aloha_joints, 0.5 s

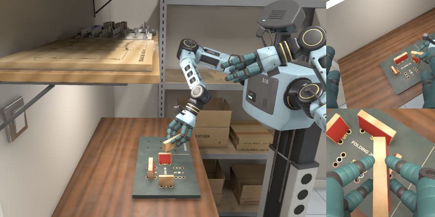R joints 112 29 -122 125 -128 56 1, 466 -35 123, 57 20 -80, 36 -93 3, 10, tips 19 -14 130, 19 13 130, -19 18 130, -19 -14 131. L joints 45 72 16 139 -81 84 -78, 377 213 458, 75 -47 -45, -62 -74 -26, 112, tips 19 66 131, 19 -66 131, -19 -66 131, -19 66 131. Torso joints 771. Base. Camera 782 921 635, -25 -90 -35, -96 26 2
[0.786, 1.252, 0.273, 2.432, -1.411, 1.467, -1.367, 1.00, 0.019, 0.066, 0.131, 0.019, -0.066, 0.131, -0.019, -0.066, 0.131, -0.019, 0.066, 0.131, 1.959, 0.510, -2.136, 2.190, -2.236, 0.985, 0.009, 0.09, 0.019, -0.014, 0.130, 0.019, 0.013, 0.130, -0.019, 0.018, 0.130, -0.019, -0.014, 0.131, 0.771, 0.000, 0.000, 0.000]

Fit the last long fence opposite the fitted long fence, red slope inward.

[0.784, 1.250, 0.274, 2.434, -1.413, 1.468, -1.367, 1.00, 0.019, 0.066, 0.131, 0.019, -0.066, 0.131, -0.019, -0.066, 0.131, -0.019, 0.066, 0.131, 1.940, 0.603, -2.211, 2.137, -2.343, 0.492, -0.489, 0.00, 0.019, 0.000, 0.124, 0.019, -0.011, 0.117, -0.019, -0.006, 0.119, -0.019, 0.010, 0.118, 0.771, 0.000, 0.000, 0.000]
